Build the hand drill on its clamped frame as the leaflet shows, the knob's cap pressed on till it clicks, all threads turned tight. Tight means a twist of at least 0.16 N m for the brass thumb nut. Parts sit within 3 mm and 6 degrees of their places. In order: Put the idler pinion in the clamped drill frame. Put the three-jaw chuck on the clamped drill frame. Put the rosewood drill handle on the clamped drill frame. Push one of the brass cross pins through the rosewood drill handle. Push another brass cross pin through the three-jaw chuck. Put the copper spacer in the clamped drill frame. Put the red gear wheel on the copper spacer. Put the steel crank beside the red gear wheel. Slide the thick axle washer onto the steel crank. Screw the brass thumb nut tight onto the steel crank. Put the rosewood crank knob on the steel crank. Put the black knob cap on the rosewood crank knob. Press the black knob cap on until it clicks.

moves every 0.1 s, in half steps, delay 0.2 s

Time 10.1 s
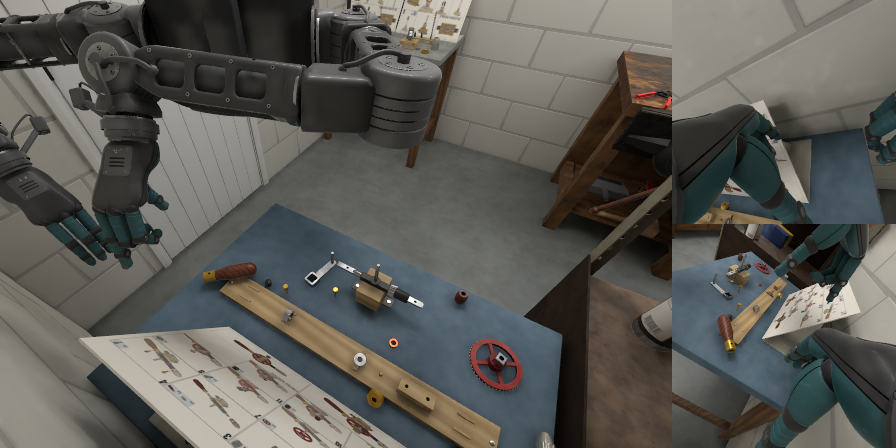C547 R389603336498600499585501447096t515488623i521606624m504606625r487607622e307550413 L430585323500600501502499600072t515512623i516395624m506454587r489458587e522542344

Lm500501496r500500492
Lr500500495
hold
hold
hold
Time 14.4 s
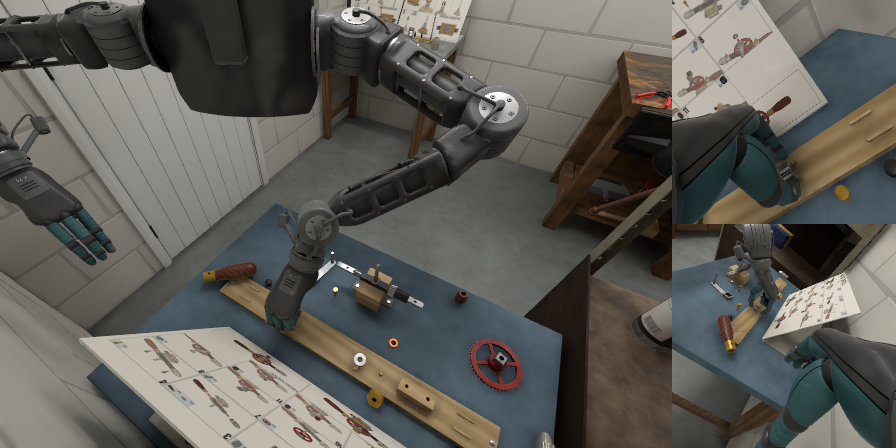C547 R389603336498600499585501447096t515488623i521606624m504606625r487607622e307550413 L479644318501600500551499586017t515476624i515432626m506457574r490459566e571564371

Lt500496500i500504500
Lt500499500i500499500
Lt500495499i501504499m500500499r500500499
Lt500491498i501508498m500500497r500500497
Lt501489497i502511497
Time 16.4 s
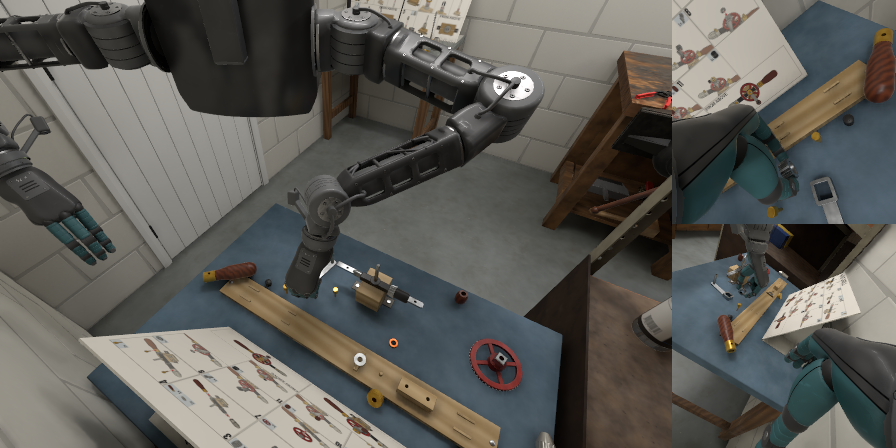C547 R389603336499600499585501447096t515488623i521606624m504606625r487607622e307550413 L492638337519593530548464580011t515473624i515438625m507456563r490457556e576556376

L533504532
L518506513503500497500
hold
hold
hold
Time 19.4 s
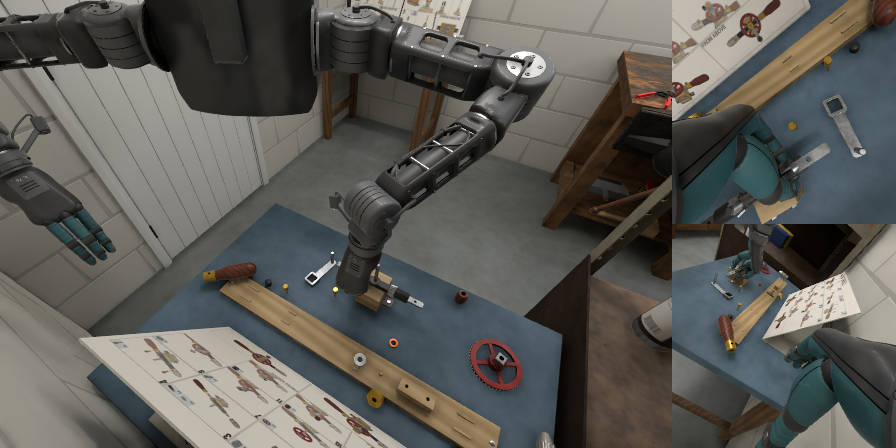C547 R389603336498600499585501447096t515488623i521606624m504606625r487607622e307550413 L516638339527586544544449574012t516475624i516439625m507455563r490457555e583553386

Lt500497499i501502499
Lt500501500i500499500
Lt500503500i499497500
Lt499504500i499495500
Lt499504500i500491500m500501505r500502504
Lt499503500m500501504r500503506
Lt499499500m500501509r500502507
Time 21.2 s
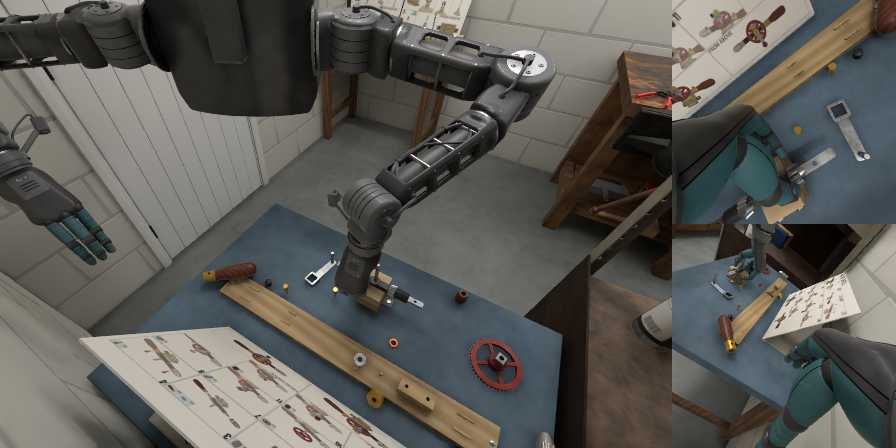C547 R389603336498600499585501447096t515488623i521606624m504606625r487607622e307550413 L514634335527586544544449574027t515482625i515424626m507457574r490459566e581552383

L523474410493500498500i500491499e483484472
L552478418487500498500
L568482423483500497500
L573486426479498495500
L576492429478498494500
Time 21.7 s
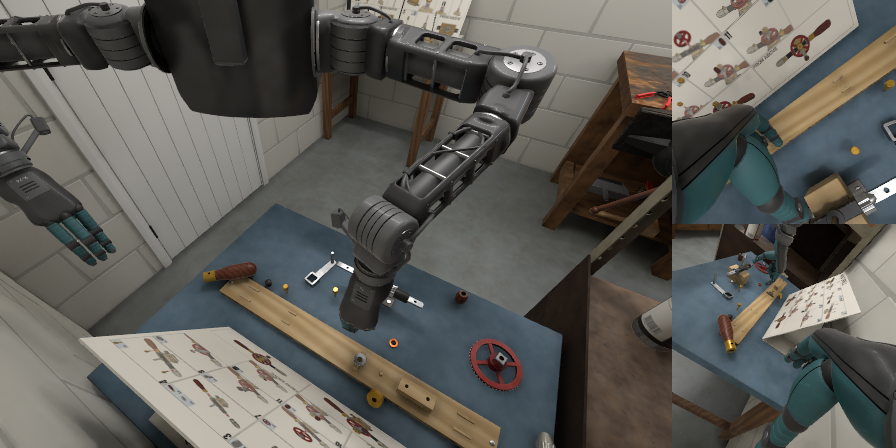C547 R389603336499600499585501447096t515488623i521606624m504606625r487607622e307550413 L522628313528589537543454578054t515500625i515406625m507457574r490459566e578550377

L579496435475500493500
L582496435472500493500
L580498436472498493500
L581502438471498492500e511498517
L581506438471498492500
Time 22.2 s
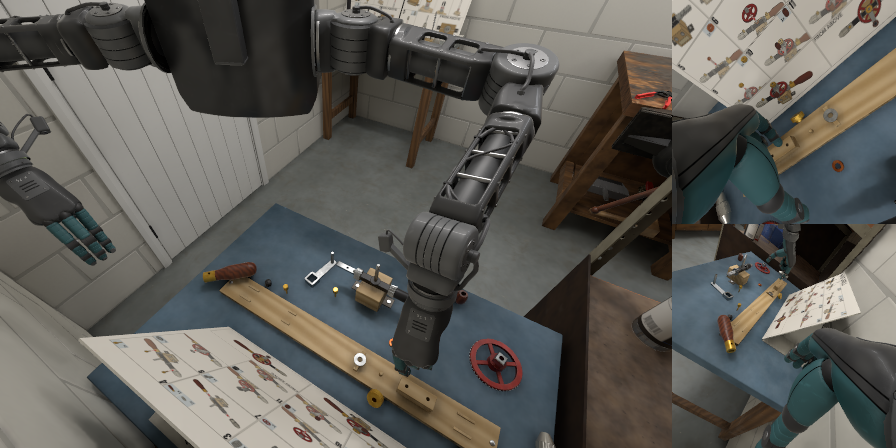C547 R389603336499600499585501447096t515488623i521606624m504606625r487607622e307550413 L542627294533593517540470587054t515500625i515406625m507457574r490459566e580551382

L581506438472500493500
L583510439472500493500
L583512439473498495500
L583518439478498494500
L580522439480500494500
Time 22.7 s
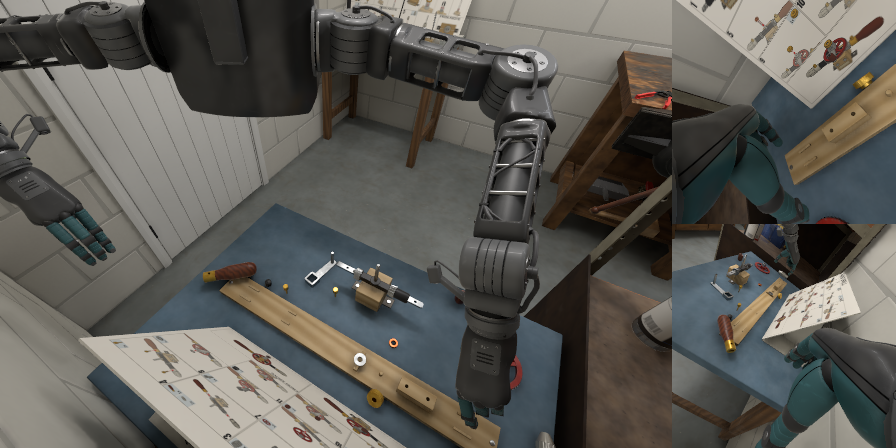C547 R389603336498600499585501447096t515488623i521606624m504606625r487607622e307550413 L564629278538592495538489592054t515500625i515406625m507457574r490459566e581553383

L576532443485500495500
L570540449487500498500e473518465
L551544464
L532540479
L514530492
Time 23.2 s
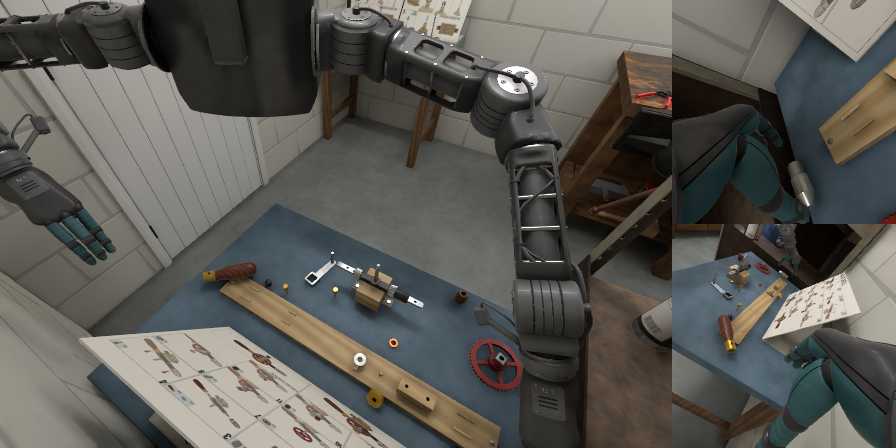C547 R389603336498600499585501447096t515488623i521606624m504606625r487607622e307550413 L582636264541590484537499593054t515500625i515406625m507457574r490459566e577557377

hold
hold
hold
L506510497
L512520495499498499500
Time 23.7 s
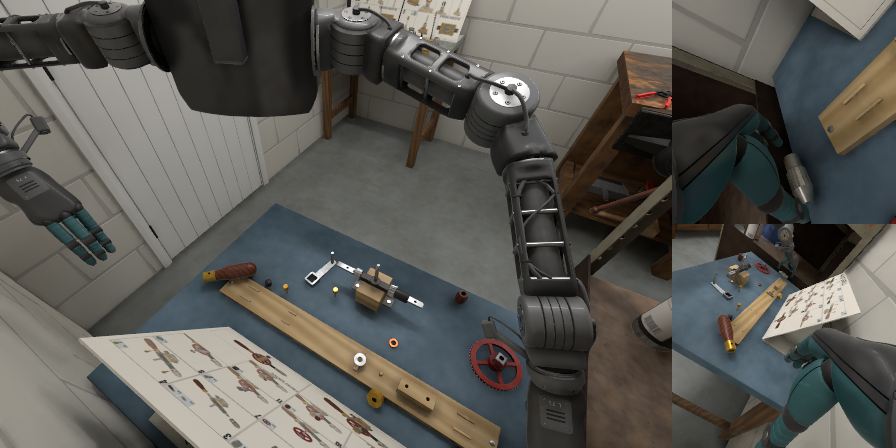C547 R389603336498600499585501447096t515488623i521606624m504606625r487607622e307550413 L585641263541590484537500593054t515500625i515406625m507457574r490459566e574559374

L513526493
L510524493i500502500
L509520495t500499500i500501500
L509518497
hold
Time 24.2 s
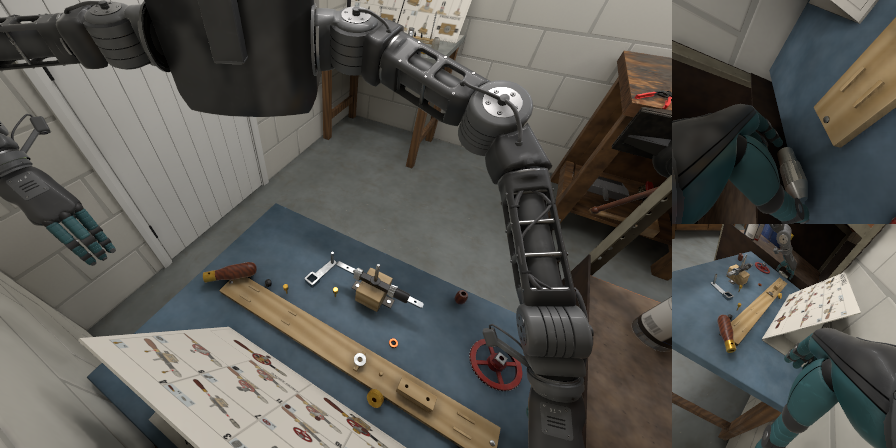C547 R389603336498600499585501447096t515488623i521606624m504606625r487607622e307550413 L588646261542589484537500593053t515500625i515407625m507457574r490459566e571563371

L503504500
hold
Lt500496500i500506500
hold
Lt500496500i500506500
Lt500496500i500506500
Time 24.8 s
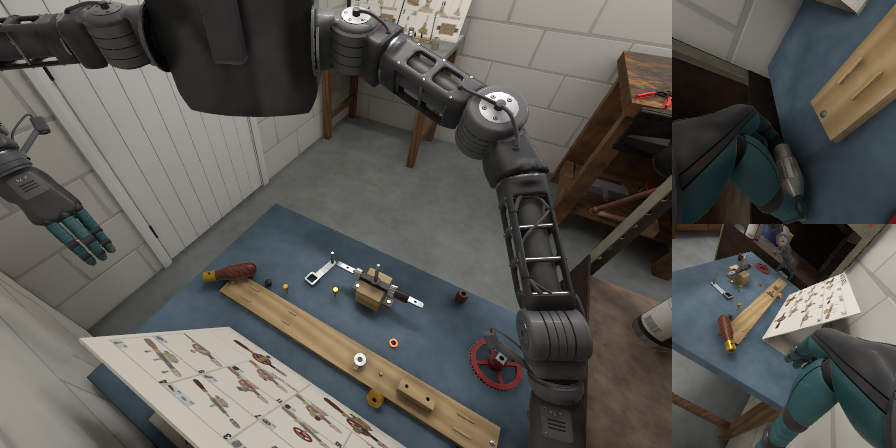C547 R389603336498600499585501447096t515488623i521606624m504606625r487607622e307550413 L588647261542589484537500593048t515497625i515412625m507457574r490459566e570564371

Lt500496500i500506500
Lt500496500i500506500
Lt500499500i500502500
Lt501492500i501509500m500500499r500500499
Lt501484500i502516499m500500497r500500497
Lt501478499i502521498
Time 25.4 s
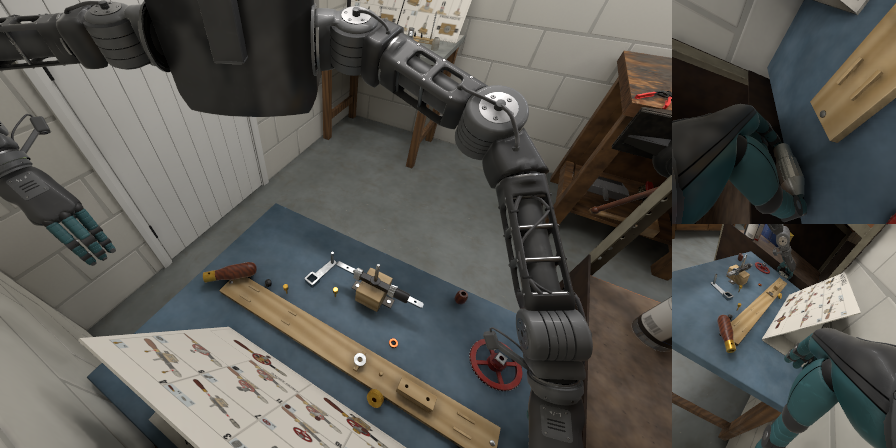C547 R389603336498600499585501447096t515488623i521606624m504606625r487607622e307550413 L588647261542589484537500593043t515494624i515417625m507457574r490459566e570564371

Lm500500497r500500497
Lt501478498i501520497m500500497r500500497
Lm500500497
Lm500500497r500500497
Lm500500497r500499497
L500496500
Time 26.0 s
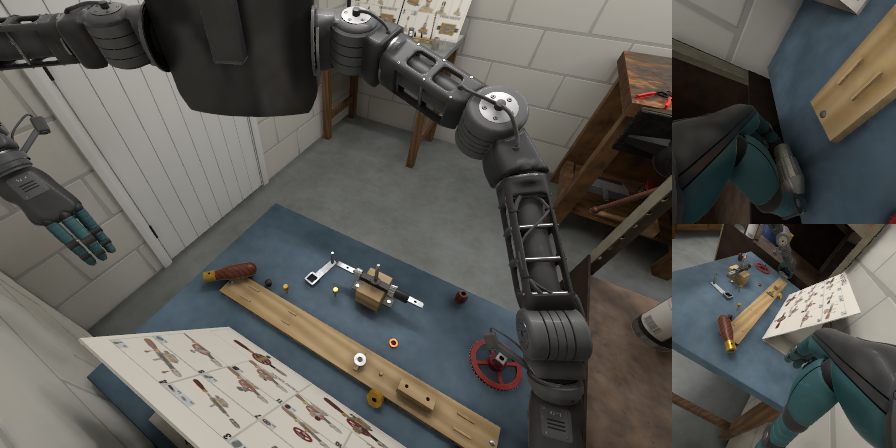C547 R389603336498600499585501447096t515488623i521606624m504606625r487607622e307550413 L588647261542589484537500593040t515493625i515419625m507457568r490459560e570564371

L500488500m500500497r500499497
L497476503500502500500
L493466507
L476466525499512499500t500479498m500499498r500499499
L456474552497526494500
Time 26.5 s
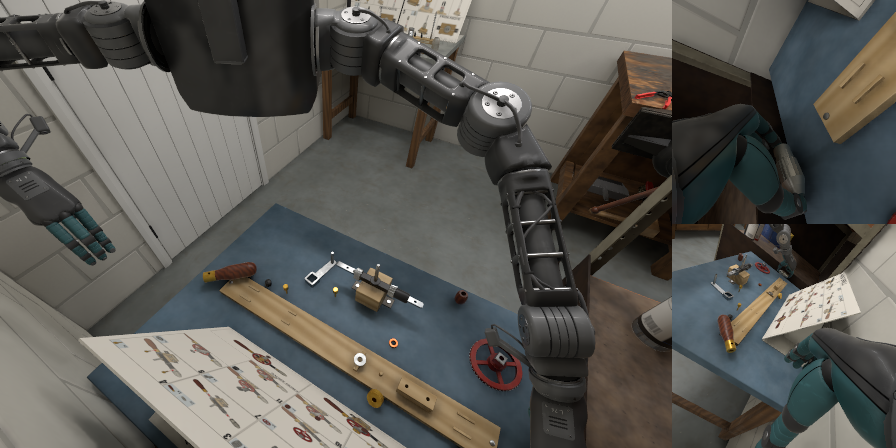C547 R389603336499600499585501447096t515488623i521606624m504606625r487607622e307550413 L587644262542589483537500593040t516493625i515419626m507456564r490458556e573562373

L439486576496540493500
L432492582493554490500
L433498578490558490500
L439500570492554491500
L445504565493550493500
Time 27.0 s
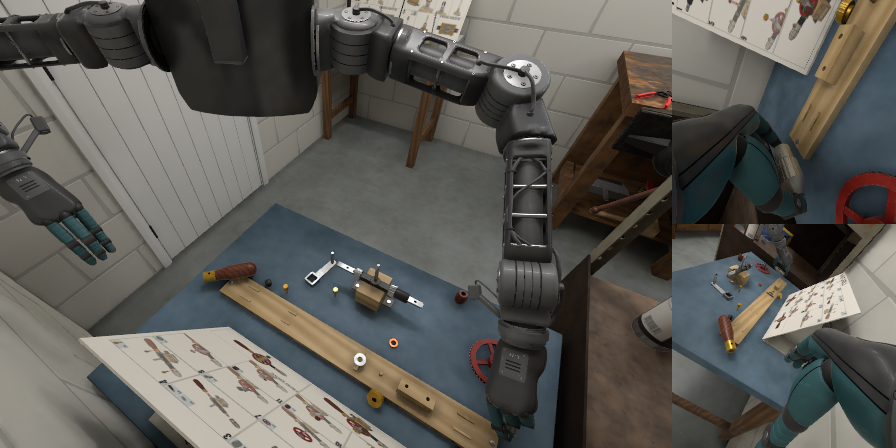C547 R389603336499600499585501447096t515488623i521606624m504606625r487607622e307550413 L573639278539585463569500573041t516493625i515419626m507455562r490457556e585556391

L444506566492546494500
L439510573492542497500
L450522560494528497500
L471532533497514500500
L487528509
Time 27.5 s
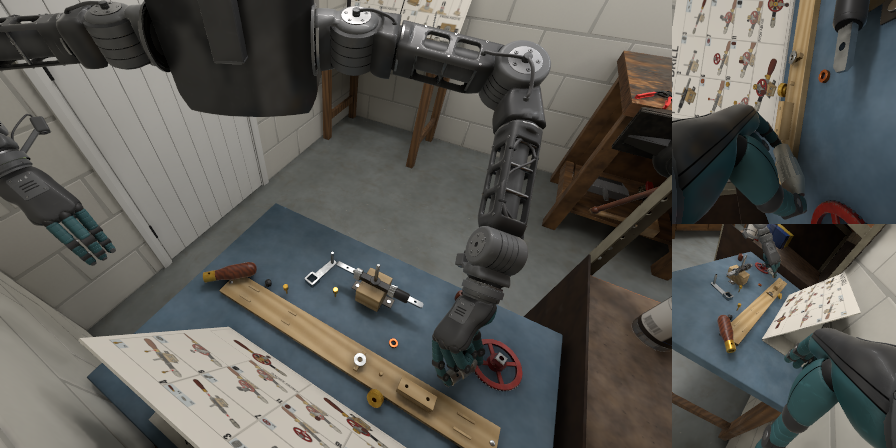C547 R389603336499600499585501447096t515488623i521606624m504606625r487607622e307550413 L558642295526580446590500543041t516493625i515419626m507455562r490457556e589556403

L497514503500502500500
hold
L500498500t499479498m500499500
hold
hold
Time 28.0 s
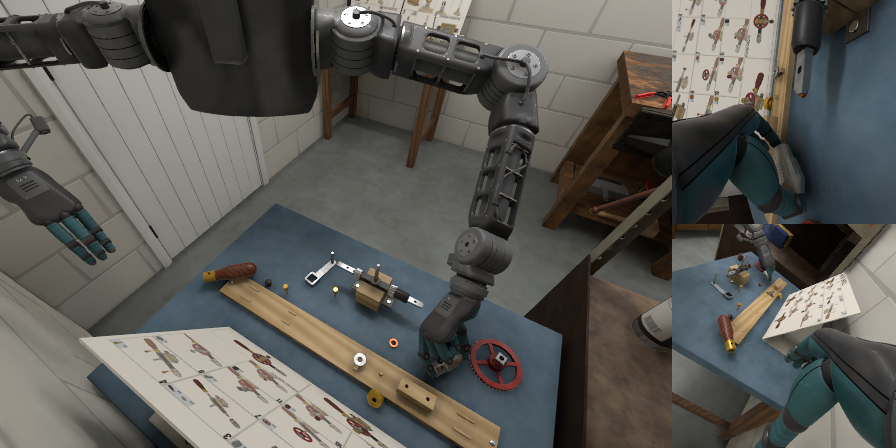C547 R389603336498600499585501447096t515488623i521606624m504606625r487607622e307550413 L556646297525580445591500541041t516493625i515419625m507455562r490457556e589557403

L500502500
L500504497501502499500
L499506499501504499500
L499506499
L501504501500502500500
hold
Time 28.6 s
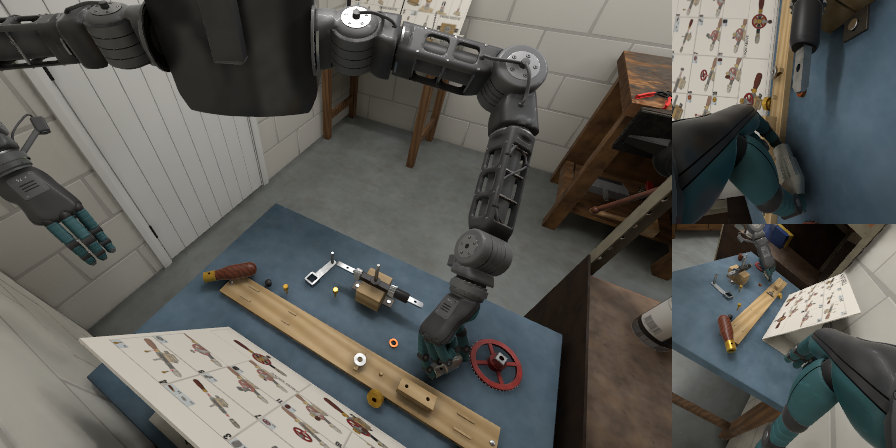C547 R389603336498600499585501447096t515488623i521606624m504606625r487607622e307550413 L556647296524580445592499539041t515493625i515419626m507455562r490457556e589558402

hold
L500500500
L500502500t500484499i502516498
Lt500495500i501505500
Lt500501500i500499500
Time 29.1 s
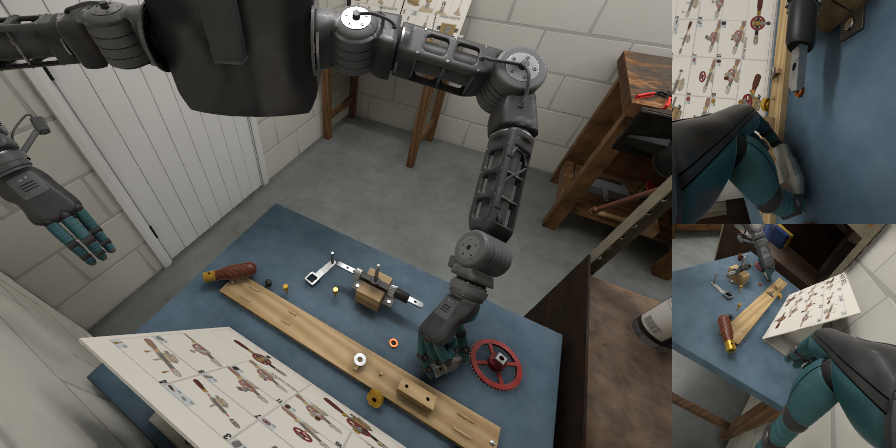C547 R389603336498600499585501447096t515488623i521606624m504606625r487607622e307550413 L556647296524580445592500539041t515493625i515419625m507455562r490457556e589558402

Lt500503500i499497500
Lt500505500i500495500
Lt500509500i500488500m500501505r500502504
Lt500506500i500490500m500502507r500503506
Lt500501500i500495500m500501508r500502508
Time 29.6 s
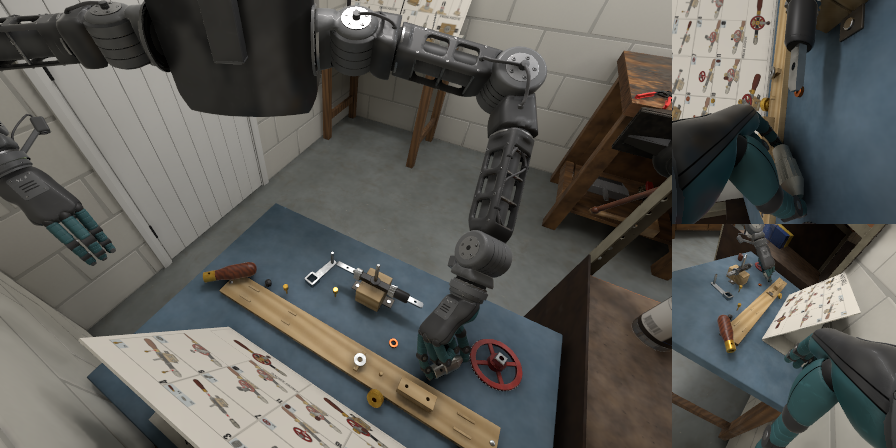C547 R389603336498600499585501447096t515488623i521606624m504606625r487607622e307550413 L556647296524580445592499539048t515497625i515414626m507455563r490457556e589558402

Lm500501507
Lr500500504
hold
hold
R521502499 L497486508m500500501r500500501
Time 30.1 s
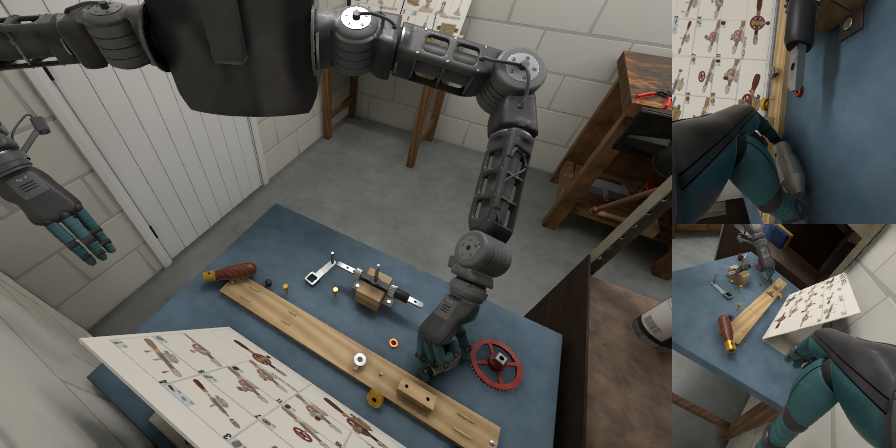C547 R389603336498600499585501447096t515488623i521606624m504606625r487607622e307550413 L556647296524580445592499539053t514500625i515406626m507457573r490460564e589558402

R547504497500498500500 L494474517
R577508494500494500500 L492468512
R597510492500492500500 L493470501
R609512491500488500500 L493480496
R613512493500484500500
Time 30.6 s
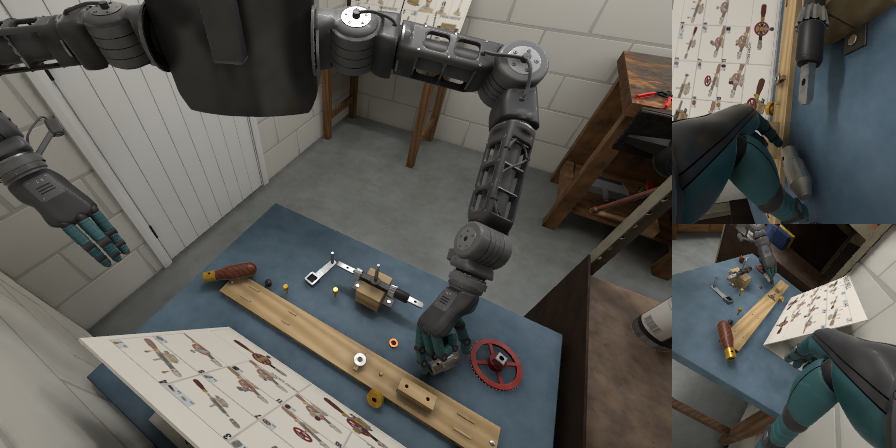C547 R400605335498600499586501450096t515488623i521606624m504606625r487607622e311552400 L555642299524580445592499539053t515500625i515407626m507457574r490460566e590555405

R613514493500482500500e557516397
R615514491499480499500e564512402
R615512491499478499500
R615512491500478500500
R613514493500480500500
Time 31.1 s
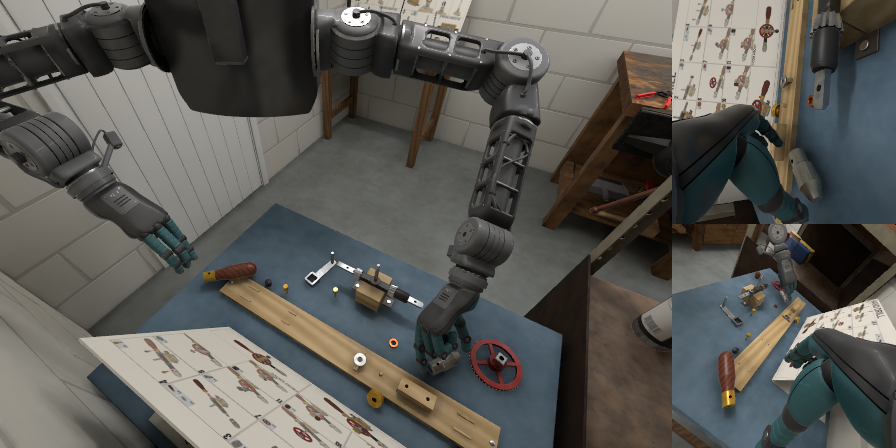C547 R430608333498600499593501463096t515488623i521606624m504606625r487607622e327557374 L554641298524580445592499539053t515500625i515407626m507457574r490460566e590555405

R613516493500482500500
R611516493500486497500e593512438
R605516492500490497500
R582512494499494499500 L500500500
R560512496
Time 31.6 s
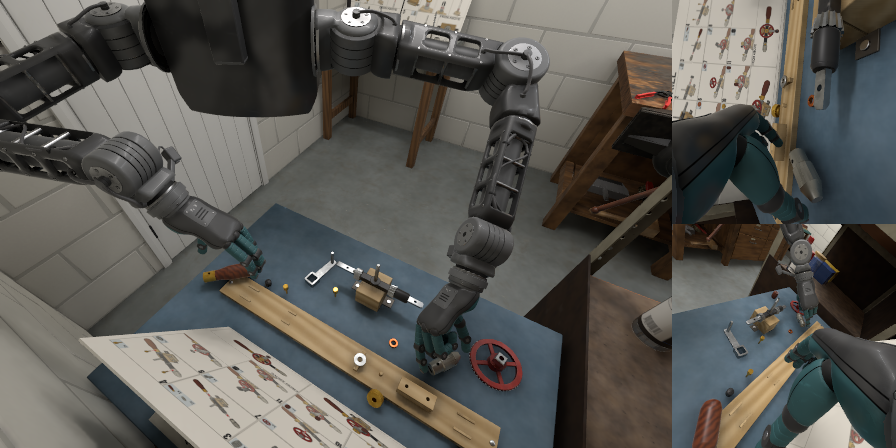C547 R456612331498600500598502478096t515488623i521606624m504606625r487607622e346561358 L554641298524580445592499539053t515500625i515407626m507457574r490460566e590555405

R530508497
R510502499
hold
hold
R500500500
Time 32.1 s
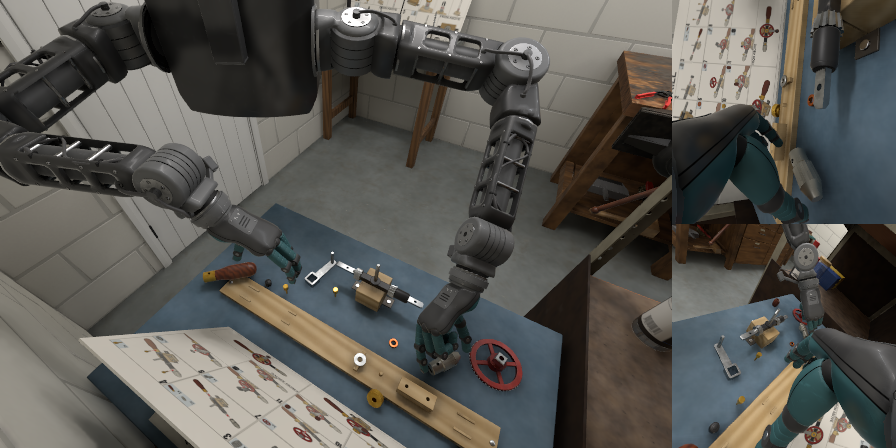C547 R470614330499600499598501481096t515488623i521606624m504606625r487607622e358562353 L554641298524580445592500539053t515500625i515407626m507457574r490460566e590555405

Lt500501500i501498500m499500504
Lt500505500i504494500m498495522
Lt501509499i506490499m498472543
Lt501510498i507490498m501448544
Lt501507499i503494499m502447528
Lt500504499i503497499m501462508
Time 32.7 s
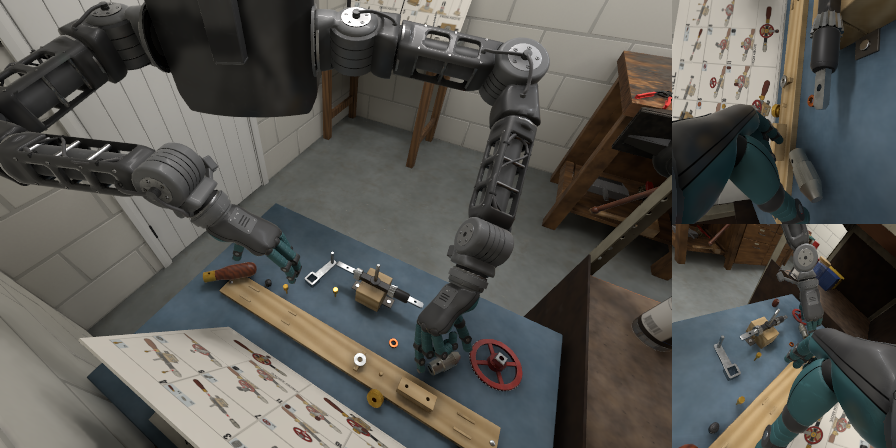C547 R470614330499600499598501480096t515488623i521606624m504606625r487607622e358562353 L554641298524580445592500539070t515506624i520398625m505444608r490460566e590556405

Lt500502500m500482501
hold
Lm500497500
hold
L500500500501496499500t500498501i500506502m500500499
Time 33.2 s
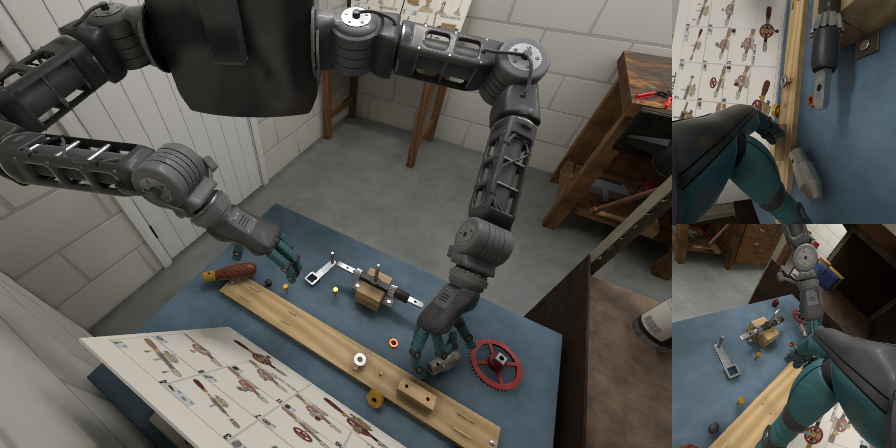C547 R470614330499600499598501480096t515488623i521606624m504606625r487607622e358562353 L554641298524580445592500539096t515512623i524394624m506394626r490460566e590556405

L499500499501490499500t500489503i500510503m500506501r500500499
L497498497501484499500t500498500i500504501m500501500r501500500
L497498497501482501500t500487503i500506502m500507501r500500498
L496498498501480501500t500502499i500497499m500501499r500500501
L497498497503476500500t500494499i500506499m500507499
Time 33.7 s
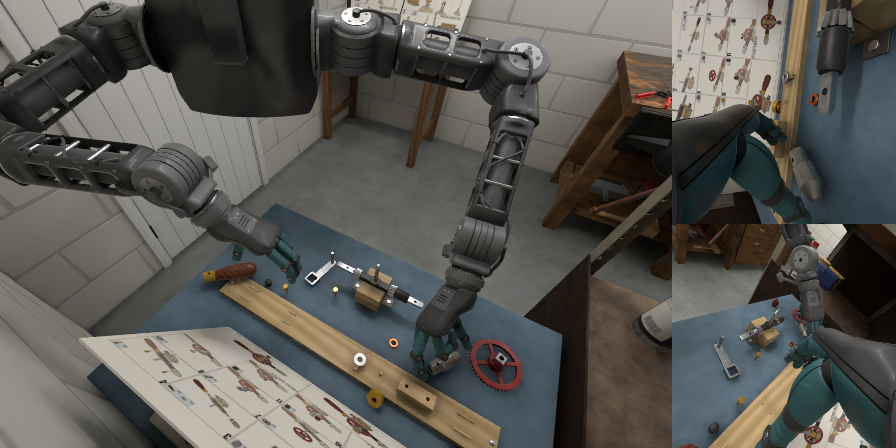C547 R470614330499600499598501480096t515488623i521606624m504606625r487607622e358562353 L554641298529580448589498546092t515506625i524401626m506397626r490460566e590555405

L495498494503466500500t500493499i500506499m500511500r500500501
L496498493503458500500t500490499i500506498m500512500
L496496493504452502500t500488500i500508499m500512500
L499494493503448503500t500488500i500511500m500512500
R500500500 L496496493503446503500t500488500i500513500m500512500
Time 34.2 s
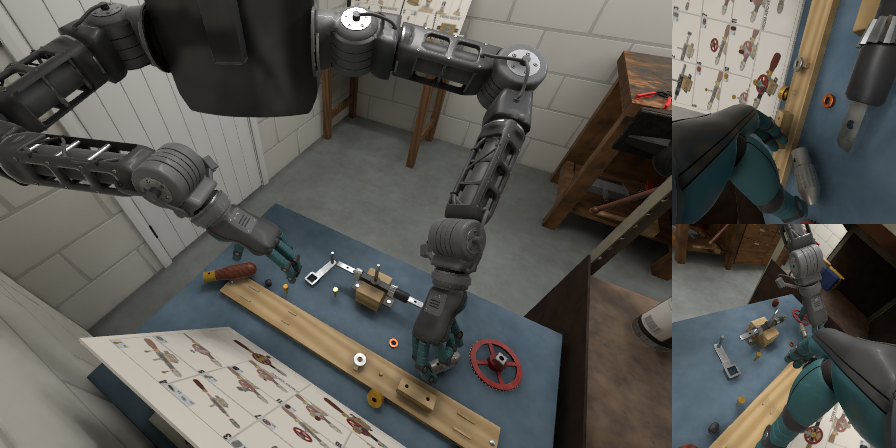C547 R470614330499600499598501480096t515488623i521606624m504606625r487607622e358562353 L554640297543582462569497572068t515493624i523410625m506412625r490460566e589558402

L496498493503446503500t500499500i500501500m500501500
L496498493504448502500t500488499i500506500m500505499r500500498
L499498493504448502500t500498500i500505500m500503500r499500500
L497498494504446504500t500489499i500508500m500508499r500500499
L497498494503446506500t500502500i500503500m500502500r500500501
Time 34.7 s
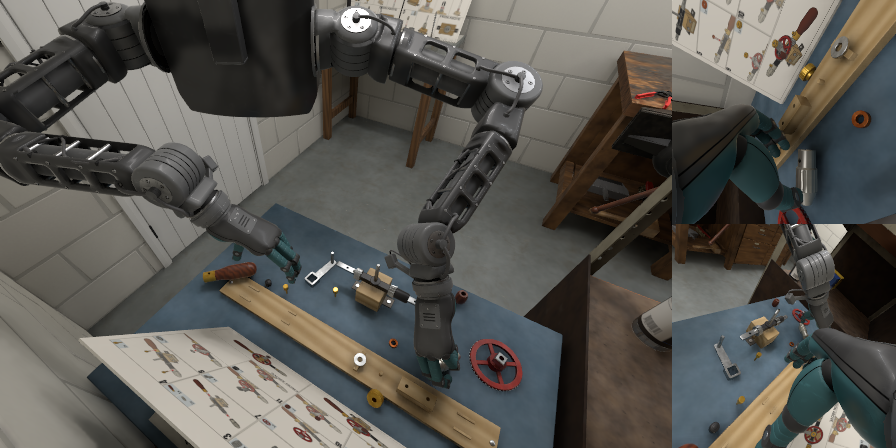C547 R470614330499600499598501480096t515488623i521606624m504606625r487607622e358562353 L554640296554584488528495596042t515479624i523422625m506423625r490460565e585564393

L499498493503448503500
L499498493503448503500
L497498491501448504500
L499500493501450504500
L503504494501458504500
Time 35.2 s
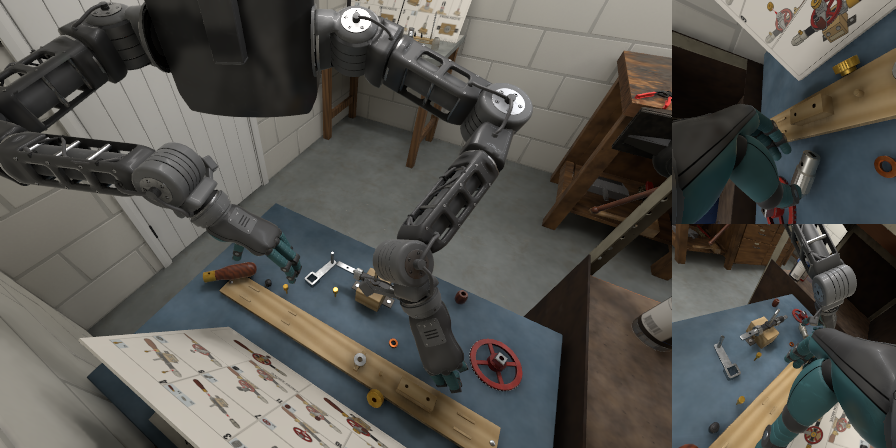C547 R470614330499600499598501480096t515488623i521606624m504606625r487607622e358562353 L553639296549586515481493598041t515481624i523425625m506425625r490460566e578569382

L504508496501470504500
L503506497501484501500
hold
hold
hold
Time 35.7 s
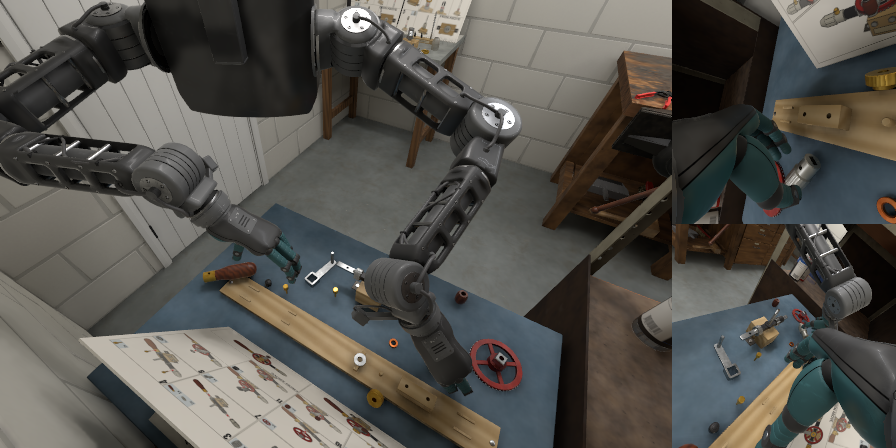C547 R470614330499600499598501480096t515488623i521606624m504606625r487607622e358562353 L553640295542587527459492591041t515481624i523425625m506425625r490460566e573572377

L503510509489500494500
L507518516481500488500
L509526516485502490500
L512526508
L514522503497500500500
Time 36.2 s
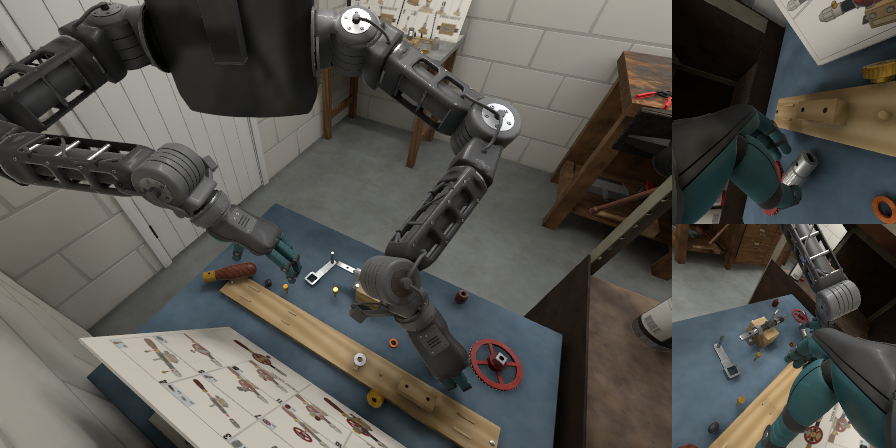C547 R470614330499600499598501480096t515488623i521606624m504606625r487607622e358562353 L555643297547586519459502591041t515481624i523425625m506425625r490460566e574573380

L511518503
L506510503500500500500
hold
hold
Lt500496500i500505500m500504500
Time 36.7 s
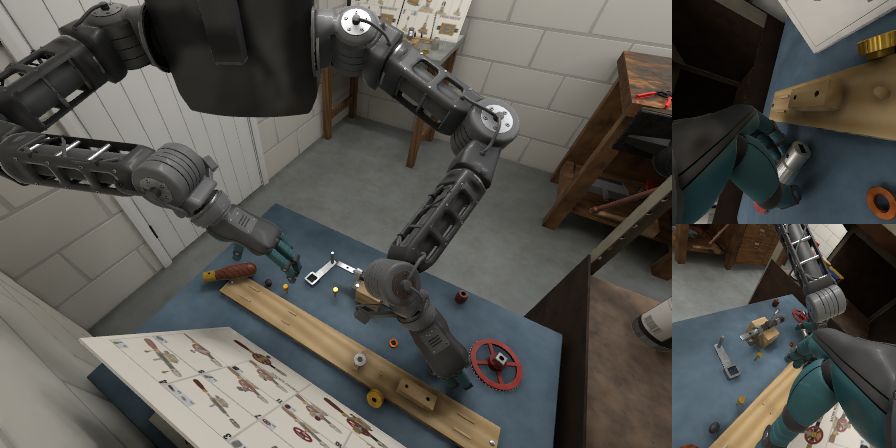C547 R470614330499600499598501480096t515488623i521606624m504606625r487607622e358562353 L557647298547586518459503591041t515481624i523425625m506425625r490460566e575574381

hold
Li500505500m500504500
Lt500497500i500505500m500504500
Lt500497500i500505500m500504500
Lt500497500i500505500m500504500
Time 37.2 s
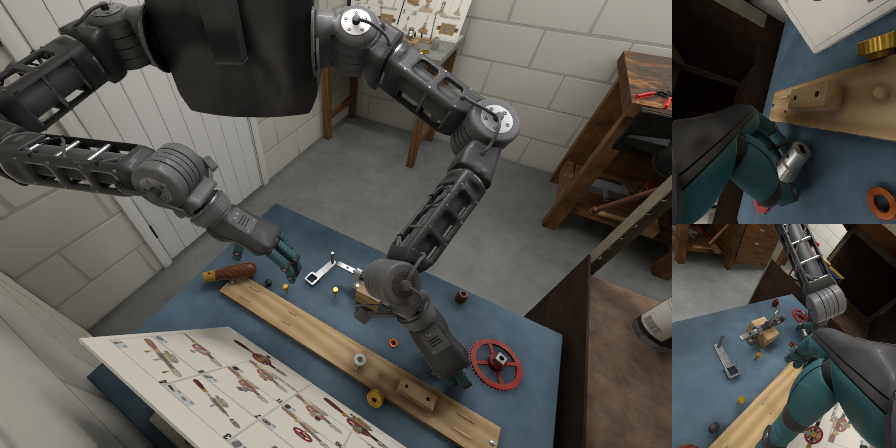C547 R470614330499600499598501480096t515488623i521606624m504606625r487607622e358562353 L557647298547586518459503591032t515477624i523431625m506430625r490460566e575574381

Lt500496500i500505500m500504500
Lt500496500i500500499m500504500
Lt500501500m500504500
Lt500492499i499506499m500503499r500500499
Lt501483496i499511498m500507497r500500497
Lt502475492i498514496m500510495
